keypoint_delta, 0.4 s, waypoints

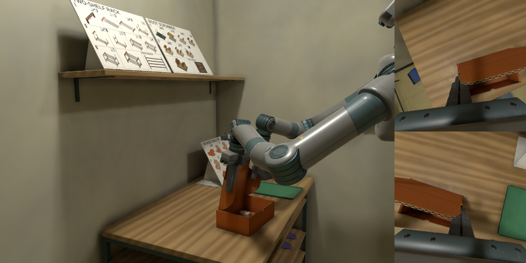R 259 412 1454, -17 98 12, 46 -4 89, 2. L 123 410 1268, -17 98 13, 71 3 70, 2. Base. Camera 1412, 0 13 99, 100 2 0

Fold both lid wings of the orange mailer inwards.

R521517474469488526472491513 L532516489465489520479492521 B500500500
